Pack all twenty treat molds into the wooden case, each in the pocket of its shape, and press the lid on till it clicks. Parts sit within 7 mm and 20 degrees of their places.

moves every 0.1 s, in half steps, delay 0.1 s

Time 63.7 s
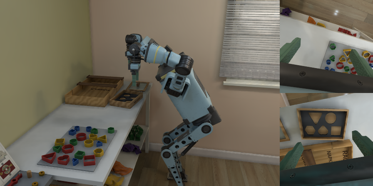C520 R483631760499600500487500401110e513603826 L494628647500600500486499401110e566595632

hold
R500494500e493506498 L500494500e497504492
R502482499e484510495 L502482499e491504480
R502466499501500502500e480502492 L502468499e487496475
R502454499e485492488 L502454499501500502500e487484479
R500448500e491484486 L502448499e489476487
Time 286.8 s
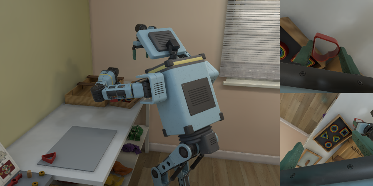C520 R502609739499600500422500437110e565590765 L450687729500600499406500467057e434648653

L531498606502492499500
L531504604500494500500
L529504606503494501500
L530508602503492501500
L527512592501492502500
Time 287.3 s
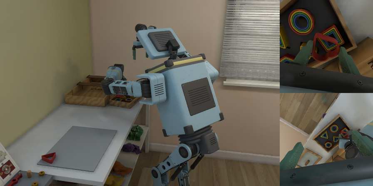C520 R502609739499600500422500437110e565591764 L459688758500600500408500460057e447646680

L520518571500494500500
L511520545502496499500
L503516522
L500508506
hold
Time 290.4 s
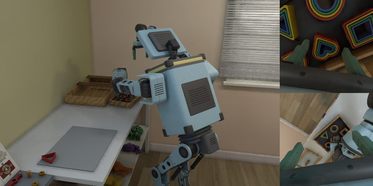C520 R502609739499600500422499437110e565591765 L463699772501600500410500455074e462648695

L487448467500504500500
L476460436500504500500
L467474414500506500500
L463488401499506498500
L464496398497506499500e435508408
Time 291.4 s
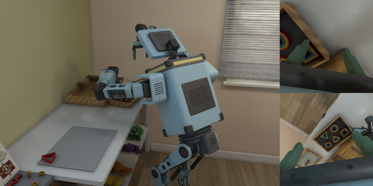C520 R502609739499600500422499437110e565591765 L448687731500600501407500464074e435648657

L462500399499506498500
L463500401500506500500
L462500399498506501500e494484392
L461500401499506498500e500476394
L461502401499506498500
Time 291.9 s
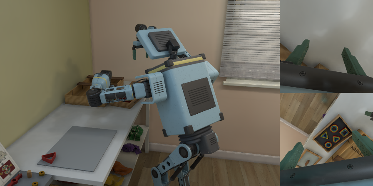C520 R502609739499600500422499437110e565591765 L438687703500600500405500469074e431646628

L460502400498506501500
L462500399498506501500
L461498401500506500500
L461498401500506500500
L460500400500506500500
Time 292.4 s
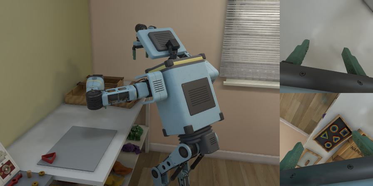C520 R502609739499600500422499437110e565590765 L427687672500600500403500476074e439636594

L461500401500506500500
L458500400500506500500
L458500400
L459500402498504501500e547470444
L459500402498506501500e544476454
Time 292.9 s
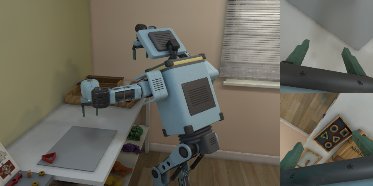C520 R502609739499600500422499437110e565590765 L417687647500600500402500480074e449627578

L458500400500506500500e542476461
L458500400500506500500e539476466
L459500402500506500500e535484471
L459500402500506500500
L457500403498506501500
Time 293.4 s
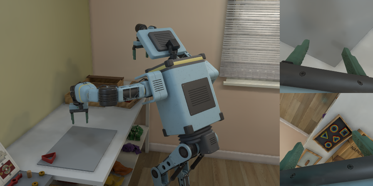C520 R502609739499600500422499437110e565590765 L406687620500600500401501486074e460621567

L456500401498506501500
L456500401500506500500
L457500403500506500500
L459500402498506501500
L457500403499506503500
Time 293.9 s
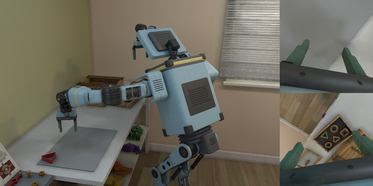C520 R502609739499600500422499437110e565590765 L394687593501600500400501491074e464619565

L457500403499506503500
L456504401498508501500
L457510403500508500500
L460520412500506500500
L465530427498506501500
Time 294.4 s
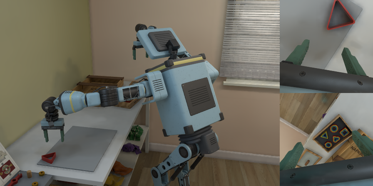C520 R502609739499600500422499437110e565591765 L383688565500600501400500498074e459623568

L473536446
L485534469498504501500
L494526487
hold
hold
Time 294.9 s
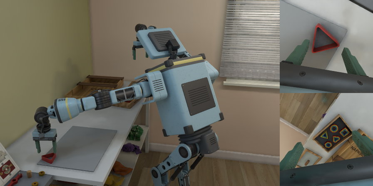C520 R502609739499600500422499437110e565591765 L378696552500600500400500502074e449630577

hold
L498510501
L498518501
L500524500
L500524500
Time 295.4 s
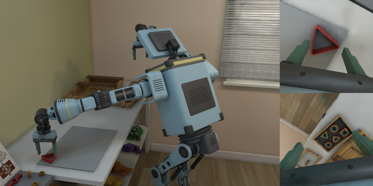C520 R502609739499600500422499437110e565590765 L377698552500600500400500502074e449631578

L500518500
L500514500
hold
hold
hold
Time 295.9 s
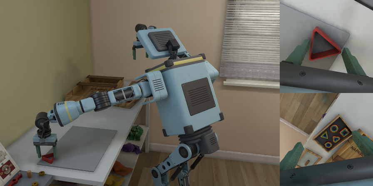C520 R502609739499600500422499437110e565591765 L377703552500600500400500502074e448633579

L500500500500500500486
hold
hold
hold
L500492500
L500476500
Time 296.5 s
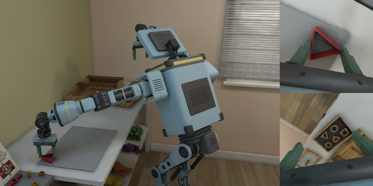C520 R502609739499600500422499437110e565590765 L377703552500600500400500502066e448633579

L502458506
L507442515500502500500
L514442529
L525458549502502499500e545472458
L532474563502504499500e545476459
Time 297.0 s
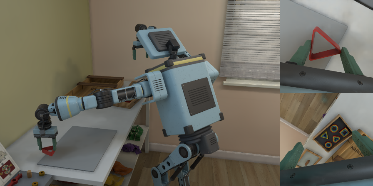C520 R502609739499600500422500437110e565590765 L379691555500600499400500503066e453627573

L539484578500504500500e545476464
L546492592500504500500
L549498602502506499500
L551500603
L551502603501504497500
